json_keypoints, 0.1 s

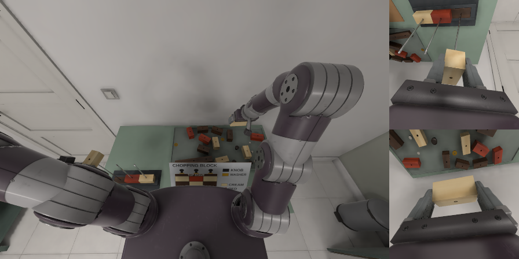R 479 -234 370, 40 1 -91, -5 100 -1, 85. L 239 478 339, 39 -15 -91, 25 97 -5, 40. Base. Head 0 54. Camera 14 0 941, 58 0 -81, 0 -100 0
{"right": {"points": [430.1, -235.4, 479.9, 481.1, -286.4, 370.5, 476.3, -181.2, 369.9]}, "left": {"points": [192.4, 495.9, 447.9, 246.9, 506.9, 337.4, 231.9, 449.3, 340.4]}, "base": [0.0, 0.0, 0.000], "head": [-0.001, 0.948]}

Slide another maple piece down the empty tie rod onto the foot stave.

{"right": {"points": [430.2, -234.5, 480.3, 481.0, -280.6, 370.9, 476.7, -185.4, 370.3]}, "left": {"points": [192.5, 495.4, 430.9, 245.5, 502.3, 320.6, 233.5, 454.1, 323.0]}, "base": [-0.1, -0.1, 0.000], "head": [0.001, 0.949]}
